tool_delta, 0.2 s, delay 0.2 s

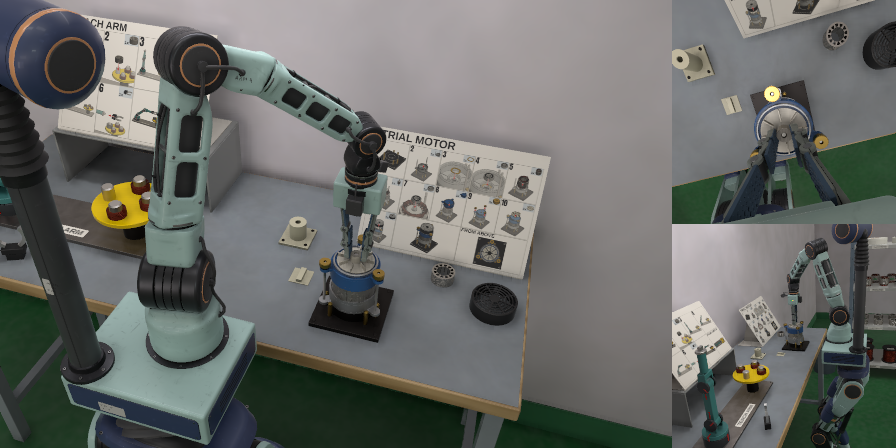R 72 874 1004, 1 100 1, 96 0 -28, 23. Base. Camera 1057, 2 63 78, 100 -3 0

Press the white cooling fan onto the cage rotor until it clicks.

R500500514500499500489 B500500500
